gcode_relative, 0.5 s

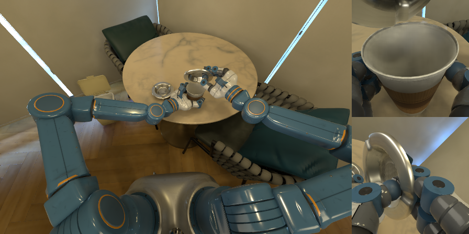R 485 -165 952, 86 51 3, 39 -68 62, 0, tips 0 -15 114, 16 1 116, -17 1 116. L 492 -120 823, 57 -80 -18, -81 -58 0, 68, tips 0 47 115, 15 -45 117, -15 -43 117. Camera 50 -6 1330, 54 -4 -84, -7 -100 0

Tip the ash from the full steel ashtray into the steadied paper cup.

T1 G91 G1 X27.1 Y-5.0 Z18.5 A3.5 B19.8 C0.7 S0.0
T2 G91 G1 X0.2 Y0.7 Z0.7 A0.0 B0.0 C0.0 S75.8
T2 M100 (thumb) 0.0 5.6 0.0
T2 M100 (index) 0.0 -4.5 0.0
T2 M100 (middle) 0.0 -4.4 0.1
